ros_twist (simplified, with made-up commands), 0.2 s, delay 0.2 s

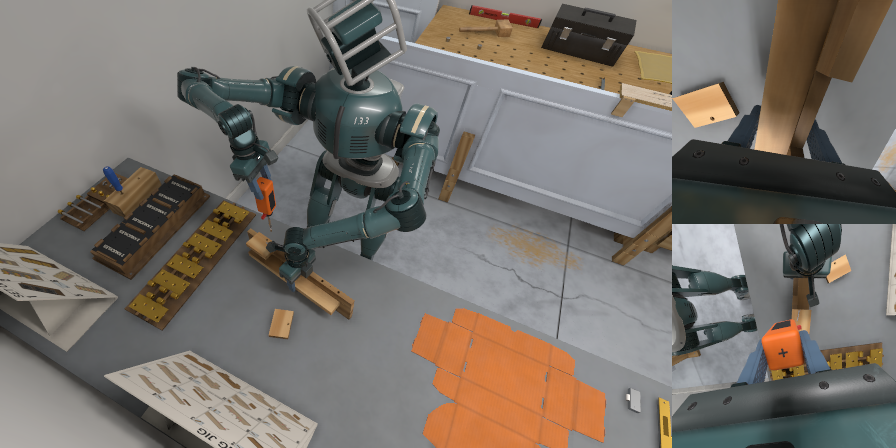R 426 -82 346, -1 20 -98, 100 9 1, 42. L 496 51 61, 3 0 -100, -99 17 -3, 58. Base. Camera 929 385 1067, -54 -26 -80, -46 89 2

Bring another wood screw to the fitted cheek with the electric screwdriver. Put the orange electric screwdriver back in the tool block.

right_twist: {linear: {x: -0.002, y: -0.143, z: 0.081}, angular: {x: -0.03, y: 0.03, z: -0.46}}
right_gripper: {position: 0.032}
left_twist: {linear: {x: 0.000, y: 0.000, z: 0.000}, angular: {x: 0.00, y: 0.00, z: 0.00}}
left_gripper: {position: 0.018}
cmd_vel: {linear: {x: 0.000, y: 0.000}, angular: {z: 0.00}}
